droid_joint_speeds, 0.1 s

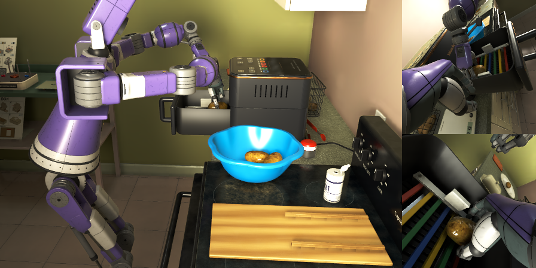R joints 106 -15 -94 52 81 -53 -11, 529 244 101, 22 -15 -96, 24 97 -10, 62, tips 15 8 124, 24 85 125, 6 85 125, -10 40 66. L joints 106 72 -76 67 125 -87 -78, 481 423 206, 10 -7 -99, -29 95 -9, 17, tips 15 -31 124, 24 -63 125, 7 -63 125, -10 -40 66. Torso joints 485. Base. Camera 207 -1348 693, 14 90 -41, 99 -15 0

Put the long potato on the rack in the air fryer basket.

[0.14, 0.03, 0.10, 0.11, 0.03, -0.14, 0.06, 0.36, 0.000, 0.000, 0.000, 0.000, 0.000, 0.000, 0.000, 0.000, 0.000, 0.000, 0.000, 0.000, 0.00, 0.01, 0.00, 0.01, 0.00, 0.00, 0.00, 0.82, 0.000, 0.000, 0.000, 0.000, 0.000, 0.000, 0.000, 0.000, 0.000, 0.000, 0.000, 0.000, 0.000, 0.000, 0.000, 0.00]
